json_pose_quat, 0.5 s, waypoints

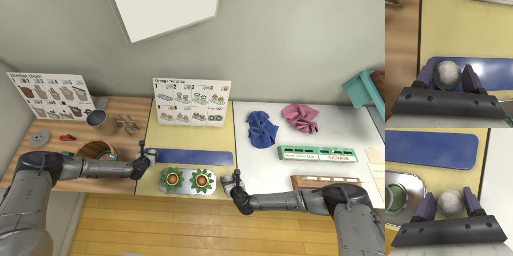R 313 -180 33, 62 23 -75, 34 -94 0, 59. L 417 259 40, 67 -6 -74, -9 -100 0, 58. Base. Head 5 66. Camera 219 5 884, 40 4 -91, 9 -100 0
{"right": {"position": [0.313, -0.180, 0.033], "rotation": [0.061, -0.922, -0.163, -0.345], "gripper": 0.059}, "left": {"position": [0.417, 0.259, 0.040], "rotation": [0.017, 0.932, -0.042, 0.359], "gripper": 0.058}, "base": [0.000, 0.000, 0.000], "head": [0.092, 1.152]}

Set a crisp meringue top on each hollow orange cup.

{"right": {"position": [0.309, -0.153, 0.130], "rotation": [0.070, -0.918, -0.185, -0.343], "gripper": 0.056}, "left": {"position": [0.394, 0.234, 0.132], "rotation": [0.026, 0.931, -0.067, 0.358], "gripper": 0.056}, "head": [0.091, 1.152]}
